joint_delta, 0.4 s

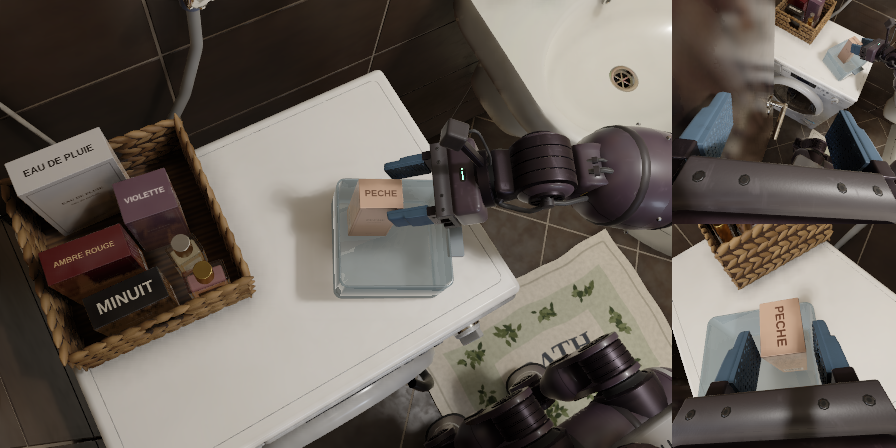R joints -36 18 38 125 -142 41 0, 265 -607 971, 77 -40 -49, -46 -89 0, 54. L joints 140 61 -109 143 41 -21 -88, 369 -34 1335, 37 -75 -55, -92 -40 -7, 94. Torso joints 309. Camera 527 -451 1643, -24 -22 -94, -87 49 11

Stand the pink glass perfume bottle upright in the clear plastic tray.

R500504508512502514508500
